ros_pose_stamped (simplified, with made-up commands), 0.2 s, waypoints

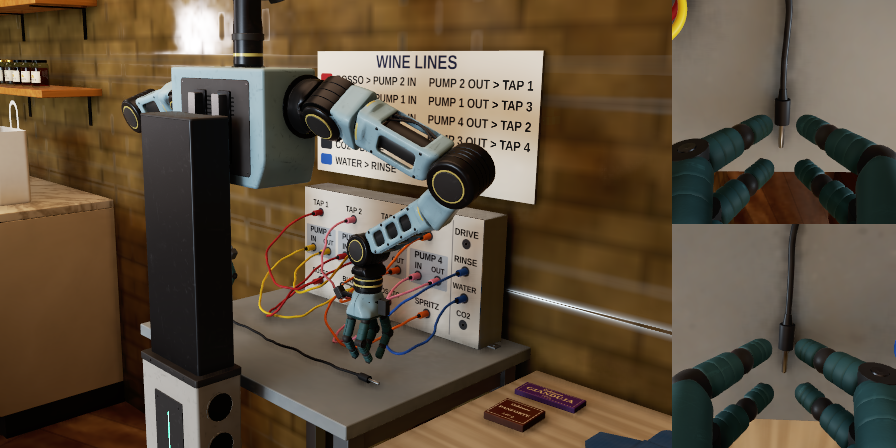R 168 -234 68, 0 0 -100, 100 6 0, 15, tips 19 -16 131, 19 15 131, -19 16 131, -19 -16 131. L 179 336 68, 0 0 -100, -100 0 0, 15, tips 19 16 131, 19 -16 131, -19 -15 131, -19 16 131. Base. Camera -905 -1302 663, 66 72 -21, 74 -68 1
right_pose: {position: {x: 0.1679, y: -0.2344, z: 0.0682}, orientation: {x: 0.684, y: 0.729, z: 0.000, w: 0.001}}
right_gripper: {position: 0.0148}
right_thumb: {thumb_x: 0.0189, thumb_y: -0.0157, thumb_z: 0.1310}
right_index: {index_x: 0.0186, index_y: 0.0153, index_z: 0.1309}
right_middle: {middle_x: -0.0186, middle_y: 0.0160, middle_z: 0.1309}
right_ring: {ring_x: -0.0186, ring_y: -0.0157, ring_z: 0.1308}
left_pose: {position: {x: 0.1790, y: 0.3361, z: 0.0683}, orientation: {x: -0.707, y: 0.707, z: -0.001, w: 0.001}}
left_gripper: {position: 0.0153}
left_thumb: {thumb_x: 0.0189, thumb_y: 0.0160, thumb_z: 0.1307}
left_index: {index_x: 0.0186, index_y: -0.0155, index_z: 0.1306}
left_middle: {middle_x: -0.0186, middle_y: -0.0151, middle_z: 0.1311}
left_ring: {ring_x: -0.0186, ring_y: 0.0159, ring_z: 0.1307}
base: {forward: 0.0000, left: 0.0000, turn_left: 0.000}

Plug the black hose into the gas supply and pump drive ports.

right_pose: {position: {x: 0.1704, y: -0.2091, z: 0.0508}, orientation: {x: 0.676, y: 0.737, z: -0.002, w: -0.002}}
right_gripper: {position: 0.0156}
right_thumb: {thumb_x: 0.0189, thumb_y: -0.0162, thumb_z: 0.1310}
right_index: {index_x: 0.0186, index_y: 0.0159, index_z: 0.1311}
right_middle: {middle_x: -0.0186, middle_y: 0.0160, middle_z: 0.1310}
right_ring: {ring_x: -0.0186, ring_y: -0.0162, ring_z: 0.1311}
left_pose: {position: {x: 0.1792, y: 0.3107, z: 0.0509}, orientation: {x: -0.707, y: 0.708, z: 0.000, w: 0.001}}
left_gripper: {position: 0.0155}
left_thumb: {thumb_x: 0.0189, thumb_y: 0.0159, thumb_z: 0.1307}
left_index: {index_x: 0.0186, index_y: -0.0165, index_z: 0.1308}
left_middle: {middle_x: -0.0186, middle_y: -0.0159, middle_z: 0.1312}
left_ring: {ring_x: -0.0186, ring_y: 0.0156, ring_z: 0.1308}
base: {forward: 0.0001, left: 0.0000, turn_left: 0.000}
